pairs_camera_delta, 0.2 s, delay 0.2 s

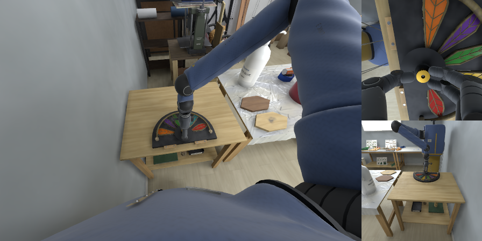R 22 72 781, 0 59 81, -1 -81 59, 27, tips 0 -26 158, 15 24 161, -15 24 160. Base. Head -4 54. Camera 726, 0 -59 -81

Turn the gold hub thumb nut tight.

position x=+0 y=+0 z=+0 rotation rx=-0.1 ry=+1.5 rz=+2.2 grip=-11 thumb thumb_x=+0 thumb_y=+5 thumb_z=+0 index index_x=+0 index_y=-6 index_z=-1 middle middle_x=+0 middle_y=-5 middle_z=+0 | base forward=+0 left=+0 turn_left=+0.0
